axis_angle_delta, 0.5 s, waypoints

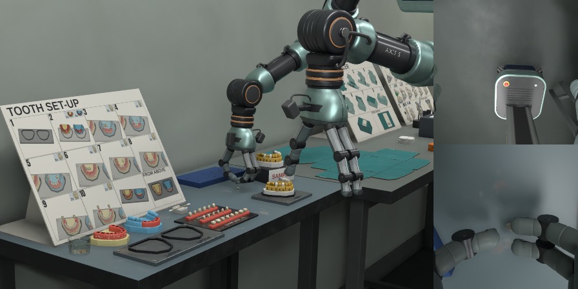R 284 -476 839, 7 1 -100, -19 98 0, 9, tips 0 -14 129, 12 13 130, -12 12 130. L 572 144 1020, 0 0 -100, 0 -100 0, 126, tips 0 75 145, 12 -74 147, -12 -74 147. Base. Camera 1363 995 1293, -56 -81 -19, -83 56 2

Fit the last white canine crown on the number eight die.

right position: -0.1 0.1 0.0; rotation: -0.04 0.06 1.00 52.5; gripper: 0.9; thumb: 0.0 0.0 0.0; index: 0.0 0.0 0.0; middle: 0.0 -0.1 0.0
left position: 0.0 0.0 0.0; rotation: -0.75 -0.66 0.00 0.1
base: 0.0 0.0 0.0
